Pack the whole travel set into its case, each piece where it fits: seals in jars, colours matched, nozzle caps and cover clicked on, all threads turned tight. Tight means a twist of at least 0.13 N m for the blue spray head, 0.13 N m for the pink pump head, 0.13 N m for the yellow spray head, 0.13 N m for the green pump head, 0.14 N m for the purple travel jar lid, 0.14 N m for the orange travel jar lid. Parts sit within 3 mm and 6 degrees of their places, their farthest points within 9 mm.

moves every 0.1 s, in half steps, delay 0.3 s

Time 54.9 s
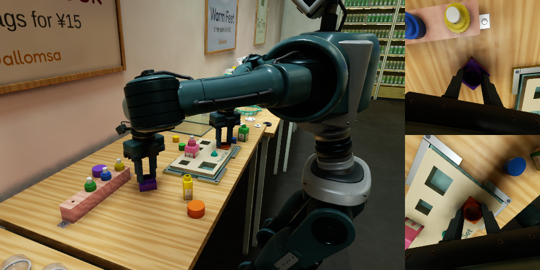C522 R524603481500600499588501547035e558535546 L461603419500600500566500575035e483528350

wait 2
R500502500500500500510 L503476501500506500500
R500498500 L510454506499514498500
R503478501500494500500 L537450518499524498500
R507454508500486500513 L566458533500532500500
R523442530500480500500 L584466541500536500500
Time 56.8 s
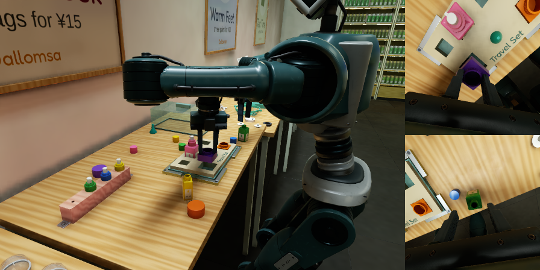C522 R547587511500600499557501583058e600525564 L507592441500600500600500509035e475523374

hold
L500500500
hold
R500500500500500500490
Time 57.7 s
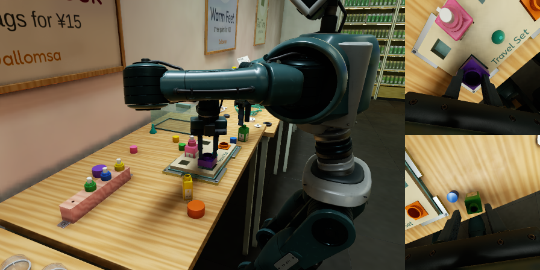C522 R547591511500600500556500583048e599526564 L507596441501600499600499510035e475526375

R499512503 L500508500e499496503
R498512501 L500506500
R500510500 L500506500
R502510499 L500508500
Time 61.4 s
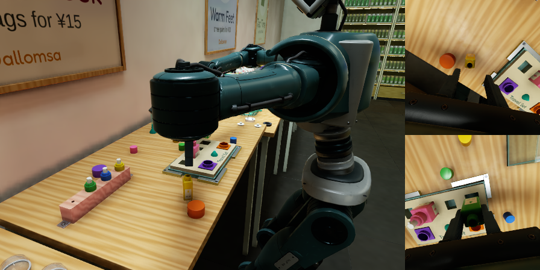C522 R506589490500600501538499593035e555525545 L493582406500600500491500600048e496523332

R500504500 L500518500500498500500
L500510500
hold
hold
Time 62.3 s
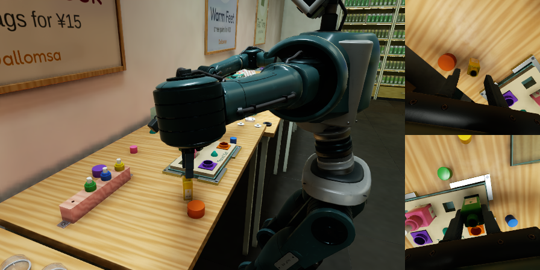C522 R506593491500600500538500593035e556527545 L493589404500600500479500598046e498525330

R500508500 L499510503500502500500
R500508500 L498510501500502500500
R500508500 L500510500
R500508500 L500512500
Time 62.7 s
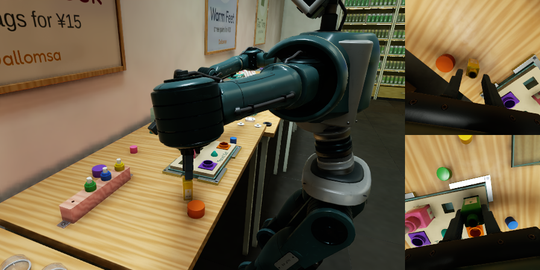C522 R506594491499600500536500593035e556528545 L493591405500600500480500598038e497526331

R500508500 L500512500
R500508500 L500510500
R500508500 L500510500
R500508500 L500512500
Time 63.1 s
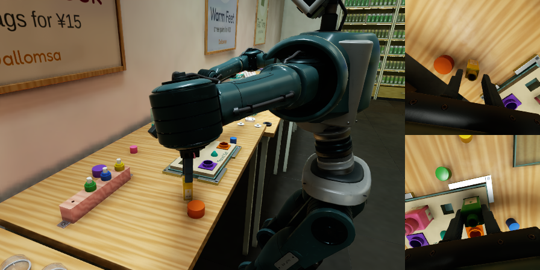C522 R506596491499600501536500593035e556529545 L492594405500600500481500598038e497526331

R500508500 L500512500
R500506500 L500512500
R500506500 L500510500
R500508500 L500510500
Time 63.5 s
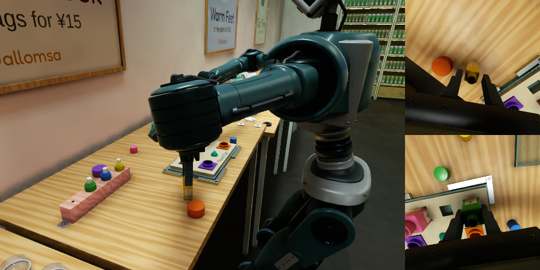C522 R506598491499600501536500593035e556530545 L492596405500600500481500598038e496527332

R500508500 L500510500
L500508500
hold
R500500500
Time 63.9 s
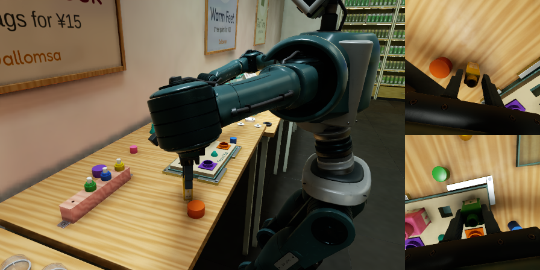C522 R506599491499600501536500593035e556531545 L492599405500600500481500598038e496528332

L500498500500500500481
hold
L500500500
hold
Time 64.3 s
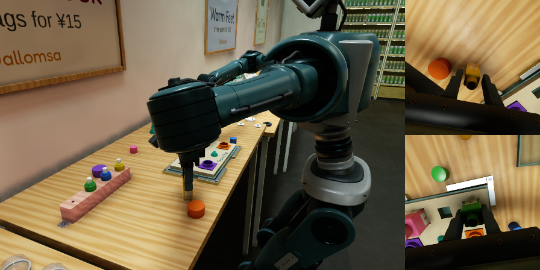C522 R506600491499600501536500593035e556531544 L492600405500600500481500598038e496528332

hold
L500500500500500500493
L500500500500500500504
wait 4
R500500500500500500510 L501476502500496500500
R500496500500500500508 L501452511500490500500
R500476500 L503444539500480500500
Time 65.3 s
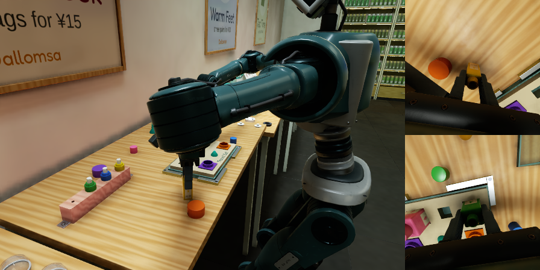C522 R506600491499600501536500593035e556531544 L492599405500600500481500598025e496528332

R500450504500504500510 L506446570500472500500
R502428517500524500500 L507450587500468500500e434480588
R505422534500548500500e508474507 L509456595500468500500e438476600
R510442565500564500500e543472533 L509458600500468500500e446474605
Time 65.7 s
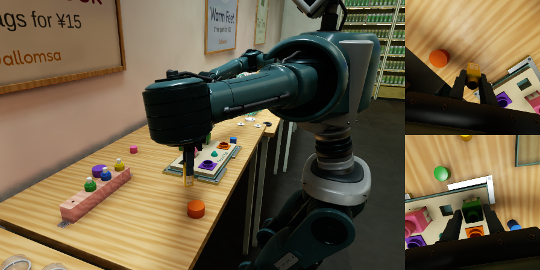C522 R506596491499600501536500593043e556530545 L493590411500600500470500596025e494526335

R515474594497570499500 L508460598500468500500
R515488606497572499500 L508458598501468502500
R516498608499572498500 L510460597501468502500
R513498607500572500500 L510460597502468499500
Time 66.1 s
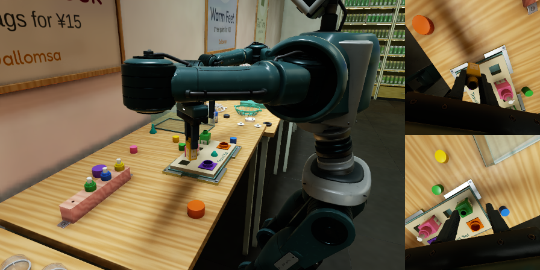C522 R507582502499600501568500573053e561523549 L495580432501600499448501586025e480521356

R513498607500572500500 L508462598502468499500
R515496606500572500500 L509476600500468500500
R515496606500572500500 L508498598500468500500
R515498606500572500500 L507536580501470502500e509506575
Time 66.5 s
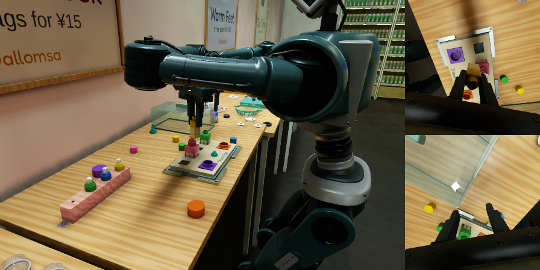C522 R511581525500600500597500525053e576522558 L497570454501600499429502570025e475517380

R515498606500574500500e533496510 L506572556503470501500
R514496604500572500500e526490506 L502582529502472499500
R513500602500570500500 L499576510502478499500
R510518581500562500500 L500554500501486502500
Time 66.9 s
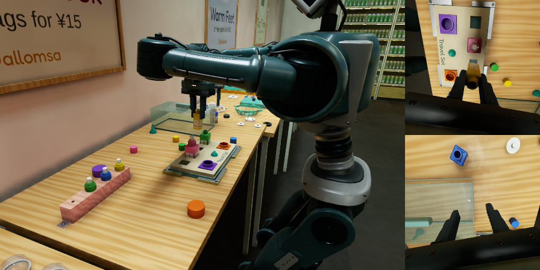C522 R515581549500600499595499470053e586523561 L499574473502600498414502551025e476515401

R508536557500550500500 L499534498501492502500
R505538529500532500500 L500526500
R500532509502518499500 L499520498
R497524499
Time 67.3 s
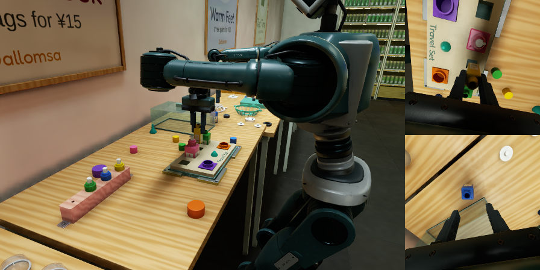C522 R517583569500600499568499427053e591523562 L499588476502600499407502537025e477523405

R499520498500502500500 L500504500
R502512499
L500500500
hold
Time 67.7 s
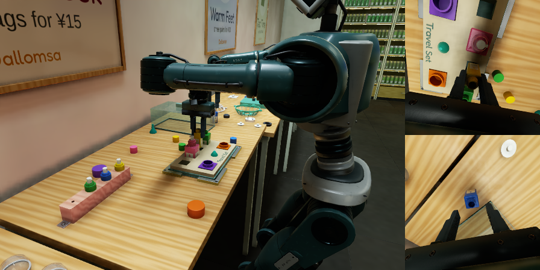C522 R518590571501600499559499419053e590525562 L499591476502600499407502537025e477525405

hold
R500500500501500502490
R502502504501502502500 L502502499
R505506504500504500500 L504504500498502501500
R506508506499506498500 L504506500
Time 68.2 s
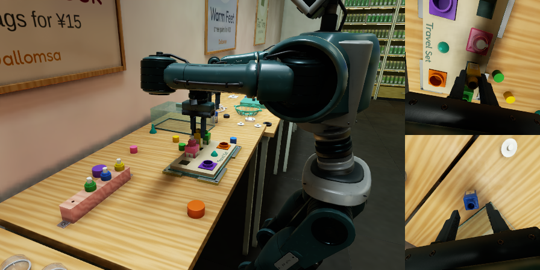C522 R518591571501600499559499419053e590526562 L499591476502600499407502537025e477525405

R506510506500506500500 L503506501
R505510504500506500500 L502506499
R504510503 L502506499
R503510501500502500500 L500508500
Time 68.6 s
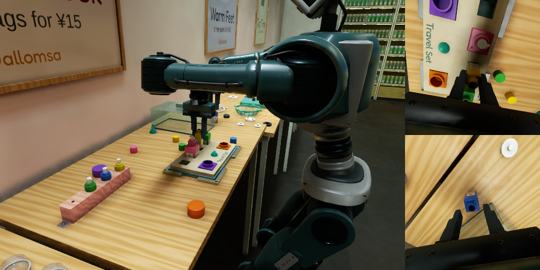C522 R519592572500600499556499417043e591526563 L500592476502600499407502538025e477525406

R501512502 L500508500
R500512500 L500506500
R500510500 L500506500
R500510500 L500506500
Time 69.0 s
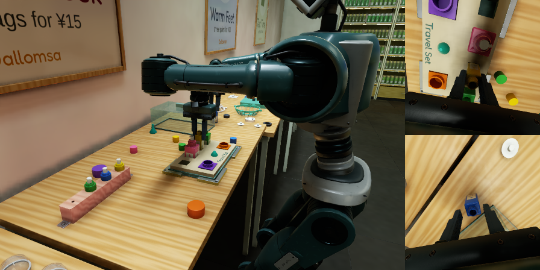C522 R519594573500600499554499416043e592527563 L500594476502600499407502538025e477526406

R500512500 L500508500
R500512500 L500508500
R500512500 L500508500
R500512500 L500506500
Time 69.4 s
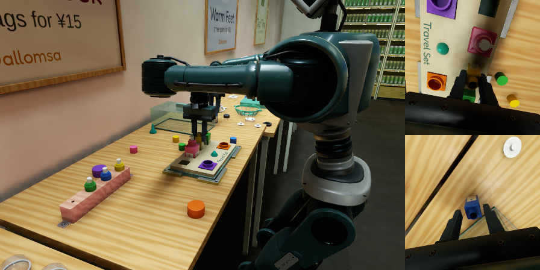C522 R520596573500600499554499416043e592528563 L500595476502600499407502538025e477527406

R500510500 L500506500
R500510500 L500508500
R500510500 L500508500
R500508500
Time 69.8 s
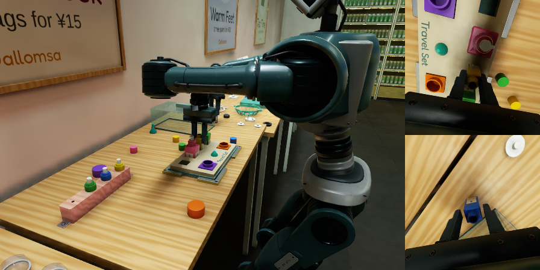C522 R520599573500600499554499416043e591529563 L500597476502600499407502538025e477528406

hold
hold
R500500500500500500482
hold
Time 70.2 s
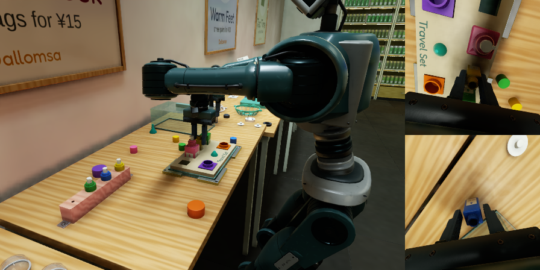C522 R520601573500600499554499416043e591530562 L500598476502600499407502538025e477529406

hold
hold
hold
R500500500500500500494
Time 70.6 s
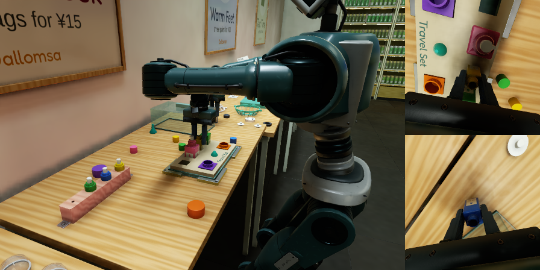C522 R520601573500600499554499416030e591530562 L500598476502600499407502538025e477529406

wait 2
R500476500 L500500500500500500510
R500450500500496500500 L500496500500500500508
R500426500500494500500 L500476500
R501410497500492500500 L499452498500496500515
R498400488500490500500 L487434484500478500500
